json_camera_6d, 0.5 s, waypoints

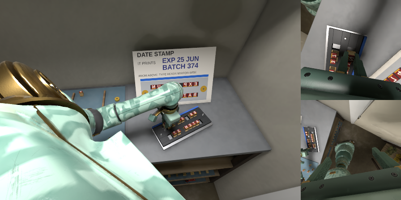R 453 66 121, 1 62 78, 70 56 -46, 110. L 71 108 679, 0 63 77, -46 -69 56, 15. Base. Head 46 51. Camera 669, 0 -63 -77
{"right": {"position": [0.453, 0.066, 0.121], "rotation": [0.719, -0.550, 0.426, 0.695, 0.557, -0.455], "gripper": 0.110}, "left": {"position": [0.071, 0.108, 0.679], "rotation": [-0.887, 0.355, -0.295, -0.462, -0.687, 0.561], "gripper": 0.015}, "base": [0.000, 0.000, 0.000], "head": [0.802, 0.885]}

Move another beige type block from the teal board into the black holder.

{"right": {"position": [0.452, 0.066, 0.121], "rotation": [0.719, -0.549, 0.426, 0.695, 0.557, -0.455], "gripper": 0.110}, "left": {"position": [0.071, 0.115, 0.688], "rotation": [-0.886, 0.358, -0.295, -0.464, -0.686, 0.561], "gripper": 0.000}, "base": [0.000, 0.000, -0.001], "head": [0.802, 0.885]}
